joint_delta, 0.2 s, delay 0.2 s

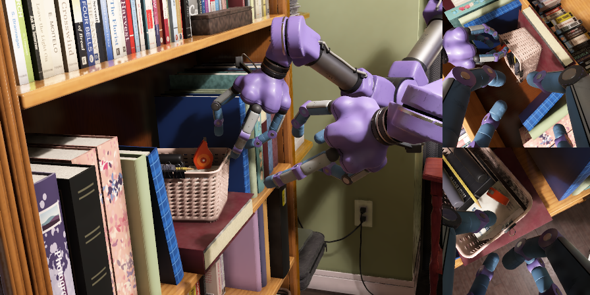R joints 49 -7 74 19 -137 -97, 755 -308 1060, 24 -43 -87, -69 56 -46, 52, tips 0 -52 179, -11 0 146, 0 20 177, -56 0 185. L joints 82 0 1 101 -103 -44, 813 4 1117, 3 -93 -37, -35 34 -87, 50, tips 0 35 179, 35 0 179, 0 -35 179, -110 0 179. Camera 1475 765 1426, -50 -82 -28, -84 54 -7

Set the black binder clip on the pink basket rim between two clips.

R541460367341500455505t500500500i506500506m500506502r506500500 L500500500500500500499t500500500i500500500m500500500r500500500
